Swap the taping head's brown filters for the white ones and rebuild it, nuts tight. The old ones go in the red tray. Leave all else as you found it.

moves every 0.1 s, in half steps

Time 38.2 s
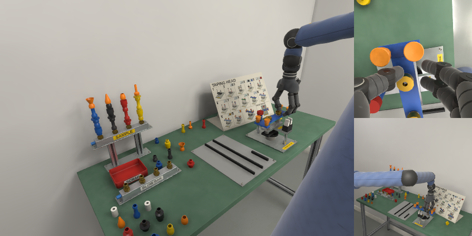C526 R630623499500600500540500408029t500471677i515523678m485523678e695502418

R462494471
R449496475t500507499m500502501
R454498488t500512497
R469496510t500513497
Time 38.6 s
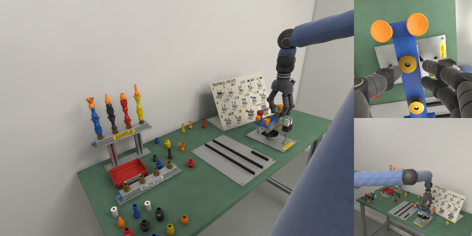C526 R621623497500600500540500408029t500473677i515524678m485525678e692502420

R487496532t500509497
R508498548t500501500
R526498540t500498501i500498500
R540500515t500496501i500492499e507500495
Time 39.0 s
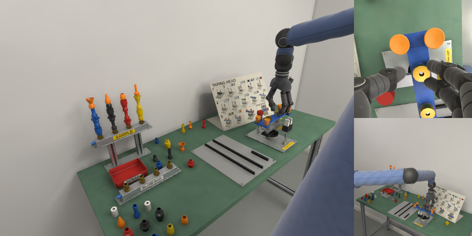C526 R623622504500600499540499408032t500476676i515530679m485532680e688502423

R545500489i500490499m500495499e532504480
R538498467i500496499m500490498e543510474
R515496460i500499500m500492498e532508480
R486494462i500501500m500498499e508500494
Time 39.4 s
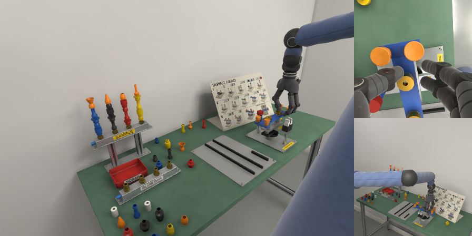C526 R629623499500600500540500408030t500471677i515523678m485523678e695502418

R463494472
R449496475t500507499i500501500m500502500
R453498487t500512498
R468498509t500513497
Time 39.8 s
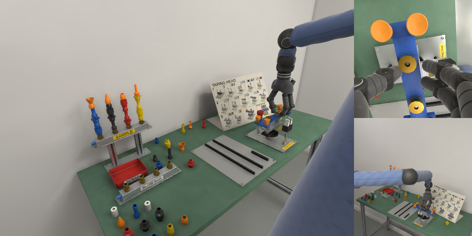C526 R621622497500600500540500408029t500473677i515524678m485524678e692501420

R489498533t500509498
R508498548t500502499
R526496540t500498501
R540498515t500496501i500492499
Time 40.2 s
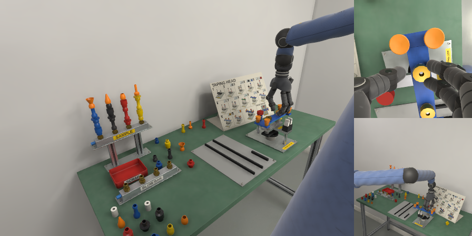C526 R623622504500600499540499408032t500476676i515529679m485532679e687502423

R545498489i500491498
R537498469i500496499m500490499e539504476
R514496458i500499500m500492499
R484494461i500501500m500497500
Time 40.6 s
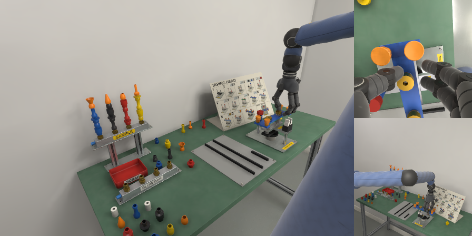C526 R629622500500600500540500408028t500473677i515523678m485524678e695502418

R469496483m500501500
R466498507t500507498
R477498517t500511498
R488496510t500508498
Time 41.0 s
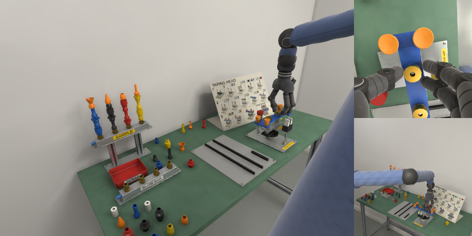C526 R624622501500600500540500408027t500474676i515524678m485525678e691502420

Rt500502500
Rt500499500
hold
hold
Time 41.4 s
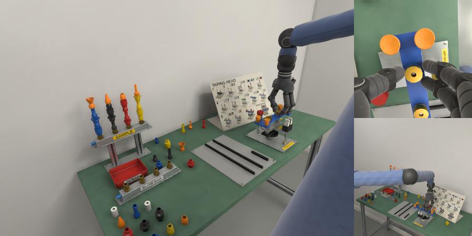C526 R624622501500600500540500408027t500475676i515524678m485525678e691502421

Rt500499500
hold
R499494499
hold
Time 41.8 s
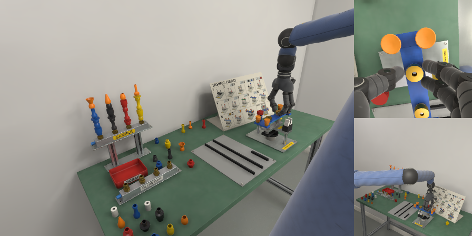C526 R624622501500600500540500408028t500474676i515524678m485525678e691502421

hold
hold
R504496487
R505496477
R492494471
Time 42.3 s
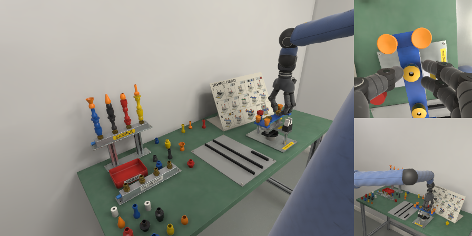C526 R625622500500600500540500408030t500471677i515524678m485525678e693502420

R475496471
R471498493t500506499e475496515
R478496521t500506499
R495496541
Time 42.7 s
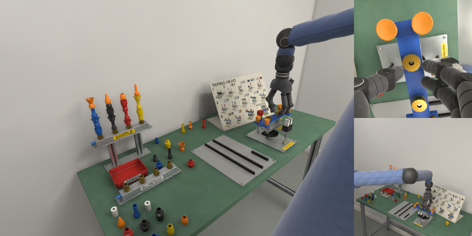C526 R620622498500600500540500408029t500473677i515524678m485525678e689501421

R515498546t500501500
R534498528t500499500i500493499
R545498501i500488498
R547500478i500489498m500492499
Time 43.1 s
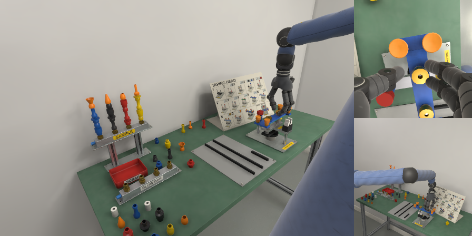C526 R624621504500600499539499408033t500475677i515528679m485533679e689502421

R531498463i500497499m500490498
R500496459i500501500
R472494466m500499500e496494502
R455496475e479494514
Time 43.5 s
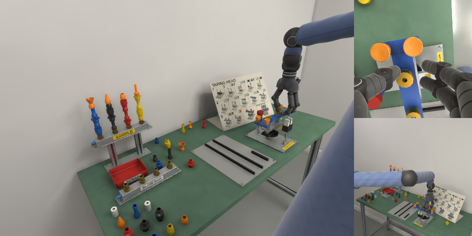C526 R628622499500600501539501408035t500466678i515524678m485523678e695502418

R451498480t500509498
R463498499t500512497m500501500
R480496522t500510498
R499498543t500504499
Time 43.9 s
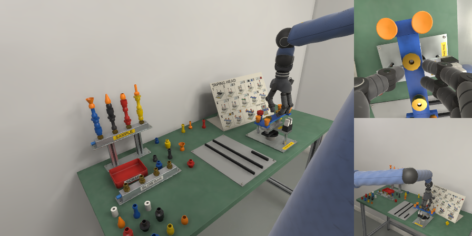C526 R620621499500600500540500408026t500476676i515524678m485524678e690501421

R516498547t500499501
R531498528t500497501i500494499
R543498501i500490499
R544500478i500491498m500491498e539506476
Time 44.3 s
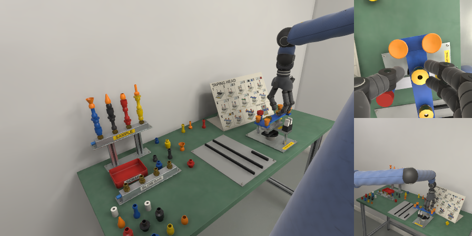C526 R626621504500600499539499408031t500475677i515526678m485532679e690502421

R528498463i500498500m500490498e536502476
R498494460m500495499
R473494467m500499500
R456496474i500501500m500501500
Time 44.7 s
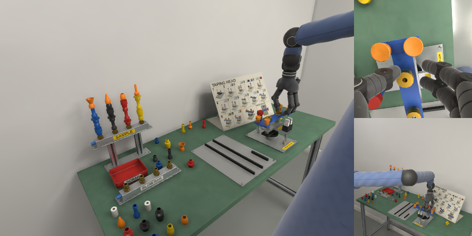C526 R628622499500600501539501408034t500466678i515524678m485523678e695502418

R451498480t500509498i500501500
R463498499t500512497
R478498524t500509497m500501500
R499498543t500502500
